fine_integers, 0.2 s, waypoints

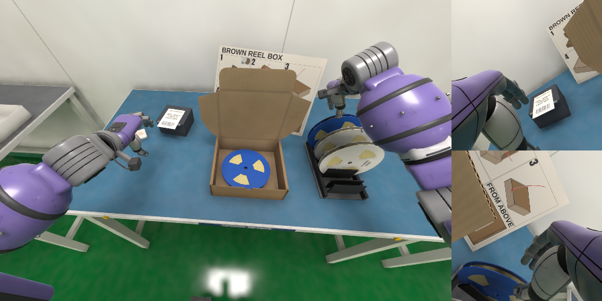R 624 -292 203, 2 -40 -92, 100 6 -1, 30, tips 15 24 124, 21 69 125, 4 70 125, -13 70 122. L 467 281 173, 42 2 -91, -90 -7 -42, 74, tips 15 -2 125, 21 -91 125, 4 -92 125, -12 -92 122. Base. Camera 141 8 556, 62 7 -78, 11 -99 0
62440,-29159,20275,19333,20550,-4054,3000,1468,2448,12434,2108,6919,12505,419,6976,12504,-1272,6968,12177,46732,28079,17291,-20480,19036,-4271,7422,1515,-219,12455,2101,-9112,12522,382,-9170,12529,-1245,-9191,12156,0,0,0

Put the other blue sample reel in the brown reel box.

62456,-29192,20070,19304,20553,-4029,3009,1462,2534,12436,2107,6828,12507,420,6921,12509,-1273,6866,12179,46736,28090,17283,-20481,19039,-4271,7396,1526,-239,12380,2096,-9092,12504,405,-9231,12529,-1248,-9173,12156,-15,-20,3
